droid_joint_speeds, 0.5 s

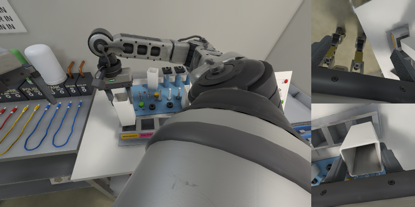R joints 52 67 -48 116 -94 106 -80, 357 -308 200, -12 1 -99, 82 56 -9, 55. L joints 117 0 -98 80 -62 87 -102, 396 -78 335, 0 0 -100, 0 -100 0, 110. Torso joints 466. Base. Head -61 46. Camera 80 -70 540, 34 -61 -72, -87 -49 0

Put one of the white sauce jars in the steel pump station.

[0.04, 0.01, -0.05, 0.02, 0.03, -0.02, 0.03, 0.59, 0.00, 0.00, 0.00, 0.00, 0.00, 0.00, 0.00, 0.00, -0.002, 0.000, 0.000, 0.000, 0.00, 0.00]
